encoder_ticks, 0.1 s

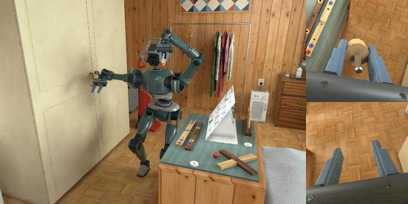R joints 103 104 -82 136 -105 59 33, 415 -378 1027, 81 7 -59, 8 -100 0, 47. L joints 150 38 -91 86 -76 112 60, 408 221 1309, 56 14 -81, 23 -97 0, 32. Torso joints 296. Base. Camera 1915 839 1544, -86 -40 -31, -42 91 -1
3215,3227,1113,3593,856,2715,2423,47,3757,2476,1009,3024,1184,3317,2728,32,296,0,0,2048

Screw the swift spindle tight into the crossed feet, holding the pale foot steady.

3214,3227,1113,3592,855,2715,2424,47,3757,2475,1008,3023,1184,3317,2728,2,296,49,-31,2101
